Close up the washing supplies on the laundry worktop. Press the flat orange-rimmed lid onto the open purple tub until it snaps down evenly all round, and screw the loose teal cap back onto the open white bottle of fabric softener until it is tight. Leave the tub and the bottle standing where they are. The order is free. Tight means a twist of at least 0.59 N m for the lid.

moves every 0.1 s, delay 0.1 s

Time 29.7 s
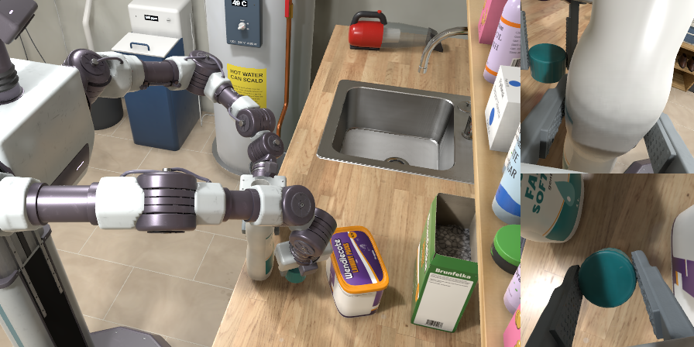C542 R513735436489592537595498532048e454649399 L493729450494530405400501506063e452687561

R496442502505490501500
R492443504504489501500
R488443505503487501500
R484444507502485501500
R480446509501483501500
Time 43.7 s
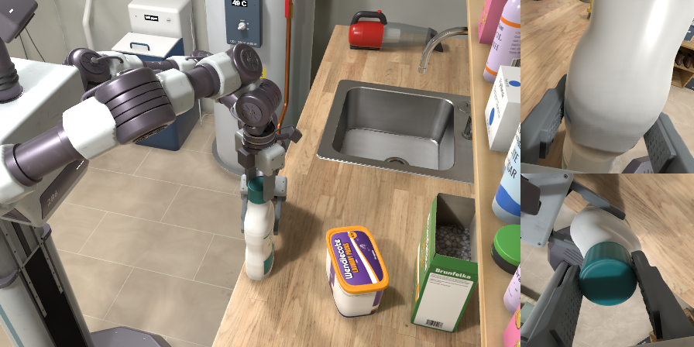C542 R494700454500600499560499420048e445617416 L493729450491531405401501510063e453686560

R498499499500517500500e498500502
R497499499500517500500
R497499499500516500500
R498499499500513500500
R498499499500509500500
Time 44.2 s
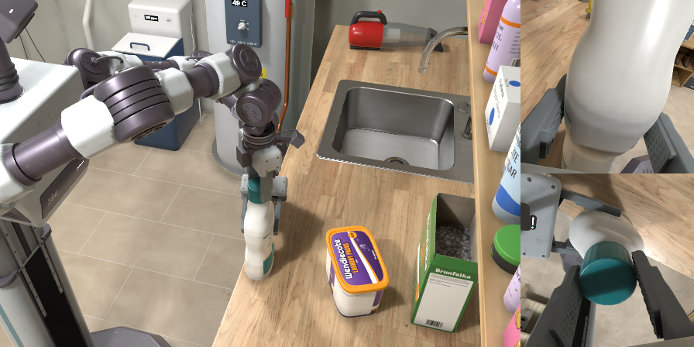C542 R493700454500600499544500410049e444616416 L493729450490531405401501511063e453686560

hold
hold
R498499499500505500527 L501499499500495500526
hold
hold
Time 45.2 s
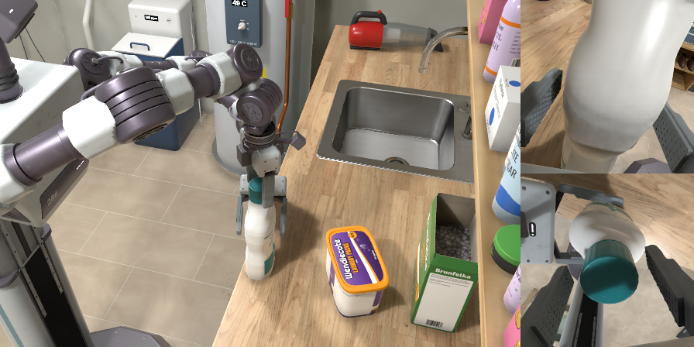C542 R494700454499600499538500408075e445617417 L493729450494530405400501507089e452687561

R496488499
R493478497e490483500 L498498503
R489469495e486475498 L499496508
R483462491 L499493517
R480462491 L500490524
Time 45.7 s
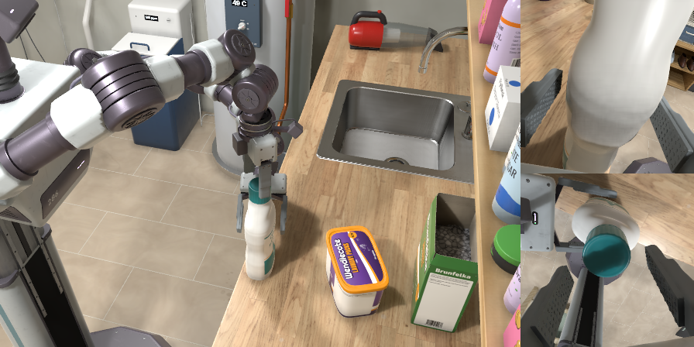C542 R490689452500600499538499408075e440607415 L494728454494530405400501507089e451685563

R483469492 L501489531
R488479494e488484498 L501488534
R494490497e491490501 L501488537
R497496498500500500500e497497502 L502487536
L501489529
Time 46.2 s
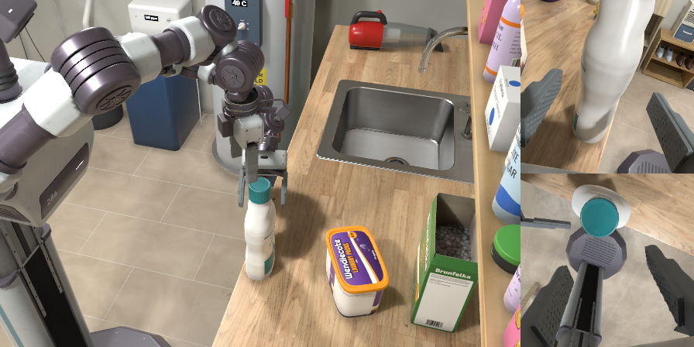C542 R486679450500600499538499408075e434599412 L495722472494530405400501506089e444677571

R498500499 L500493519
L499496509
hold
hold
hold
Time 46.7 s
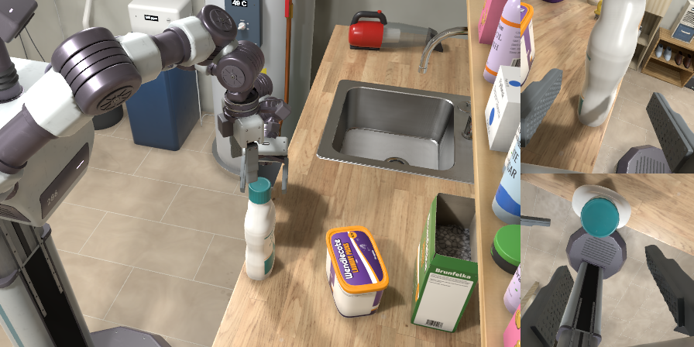C542 R486679450500600499538500408075e435599412 L495720477494530405400501506089e442674573

hold
hold
hold
R498500499
hold
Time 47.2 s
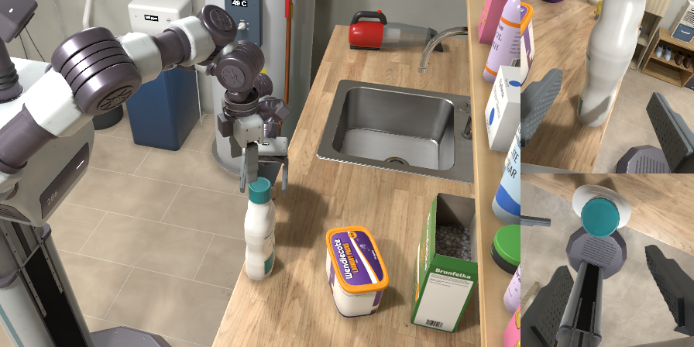C542 R486679450500600499538499408075e435599412 L495720477494530405400501507089e442674573

hold
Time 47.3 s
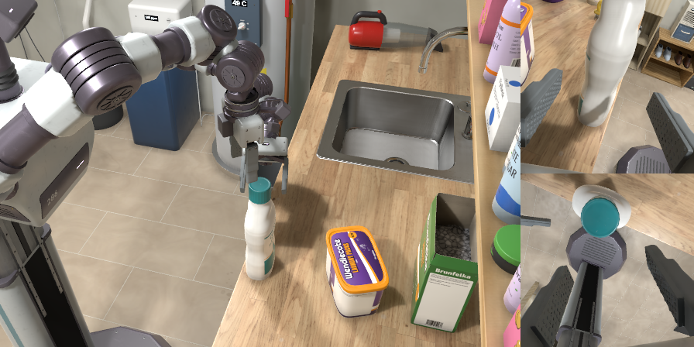C542 R486679450500600499538500408075e435599412 L495720477494530405400501507089e442675573

hold
hold
hold
hold
hold
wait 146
done
